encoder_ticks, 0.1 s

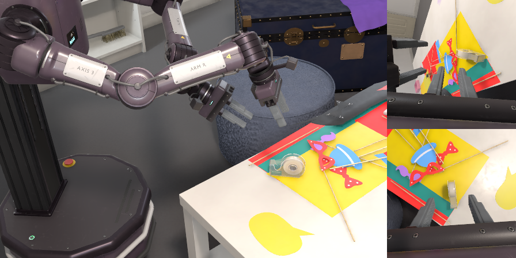R joints 64 2 -40 47 -67 -65 -76, 697 -45 212, 40 -5 -91, -12 -99 0, 60. L joints 66 23 -96 96 -13 -64 -162, 592 -37 191, 83 -14 -55, -55 1 -84, 25. Torso joints 453. Camera 660 -1261 1029, -14 81 -58, 99 12 -7
2771,2068,1589,2582,1281,1310,1181,60,2797,2313,958,3145,1899,1323,201,25,453

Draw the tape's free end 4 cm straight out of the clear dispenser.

2774,2066,1596,2585,1267,1303,1190,60,2792,2316,971,3149,1892,1321,195,25,428
